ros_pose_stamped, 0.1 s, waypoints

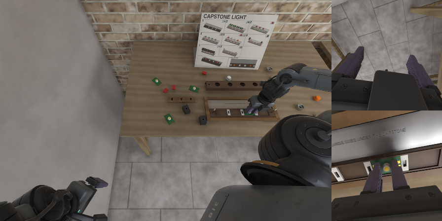R 51 -615 867, 0 0 -100, -79 -62 0, 23. L 340 121 1077, 0 0 -100, 20 -98 0, 94. Base. Head -52 63. Camera 199 -50 1566, 28 -36 -89, -79 -62 0
right_pose: {position: {x: 0.0510, y: -0.6146, z: 0.8667}, orientation: {x: 0.899, y: -0.438, z: -0.001, w: 0.001}}
right_gripper: {position: 0.0230}
left_pose: {position: {x: 0.3400, y: 0.1206, z: 1.0770}, orientation: {x: 0.995, y: 0.098, z: -0.001, w: 0.001}}
left_gripper: {position: 0.0940}
base: {forward: 0.0000, left: 0.0000, turn_left: 0.000}
head: {pan: -0.906, tilt: 1.100}

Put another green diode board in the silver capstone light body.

right_pose: {position: {x: 0.0528, y: -0.6144, z: 0.8862}, orientation: {x: 0.899, y: -0.438, z: 0.001, w: -0.003}}
right_gripper: {position: 0.0240}
left_pose: {position: {x: 0.3401, y: 0.1203, z: 1.0773}, orientation: {x: 0.995, y: 0.098, z: -0.001, w: 0.001}}
base: {forward: 0.0000, left: 0.0001, turn_left: 0.000}
head: {pan: -0.888, tilt: 1.098}
